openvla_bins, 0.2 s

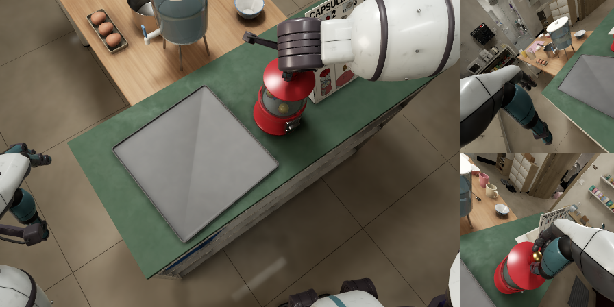R 155 -211 843, -2 36 93, 48 -81 33, 27, tips 22 35 153, 34 82 154, 9 82 154. L -356 78 639, -3 35 93, 21 92 -34, 119, tips 21 14 152, 30 -130 154, 6 -130 154. Camera 962, 3 -36 -93

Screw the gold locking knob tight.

128 128 128 131 99 51 61 128 128 128 128 128 128 128 128 128 128 128 128 128 128 128 255 128 128 128 128 128 128 128 128 128
